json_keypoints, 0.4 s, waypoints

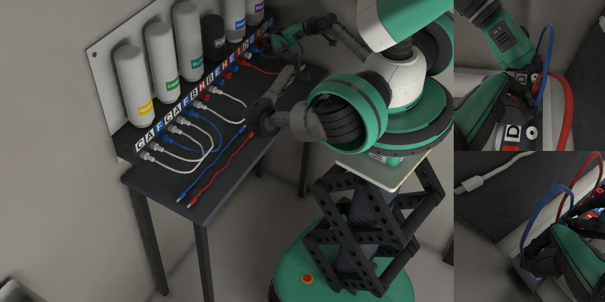R 604 -310 132, 88 -36 -32, 18 85 -49, 0, tips 17 35 126, 24 50 126, 6 48 123, -10 41 63, -21 40 57. L 582 -176 132, 82 8 -56, -34 86 -37, 0, tips 16 -38 125, 25 -53 126, 6 -50 123, -10 -41 64, -21 -40 57. Base. Camera -393 1024 1241, 48 -48 -73, -73 -68 -3
{"right": {"points": [498.9, -266.0, 169.8, 602.2, -318.2, 136.7, 605.8, -301.2, 126.9], "thumb": [16.5, 35.4, 125.5], "index": [24.0, 49.7, 125.6], "middle": [6.0, 47.9, 123.3], "ring": [-9.9, 40.9, 62.6], "little": [-21.0, 40.1, 56.5]}, "left": {"points": [483.8, -185.6, 199.6, 579.1, -167.4, 128.2, 585.8, -184.7, 135.6], "thumb": [15.9, -37.5, 125.4], "index": [24.5, -53.5, 126.2], "middle": [5.7, -49.5, 123.3], "ring": [-10.0, -40.6, 63.6], "little": [-21.0, -39.8, 57.4]}, "base": [0.0, 0.0, 0.000]}

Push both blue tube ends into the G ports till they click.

{"right": {"points": [502.9, -263.0, 174.0, 606.5, -315.4, 142.1, 610.2, -298.4, 132.3], "thumb": [15.8, 47.9, 121.6], "index": [22.4, 46.1, 124.2], "middle": [6.0, 48.2, 123.6], "ring": [-9.9, 40.9, 63.6], "little": [-20.6, 40.0, 56.5]}, "left": {"points": [495.0, -179.0, 201.2, 590.3, -158.8, 130.4, 597.3, -176.0, 137.8], "thumb": [15.5, -49.5, 121.8], "index": [22.1, -46.0, 123.5], "middle": [5.8, -50.2, 124.0], "ring": [-10.1, -40.9, 64.2], "little": [-20.7, -39.9, 57.4]}, "base": [0.5, 0.0, 0.001]}
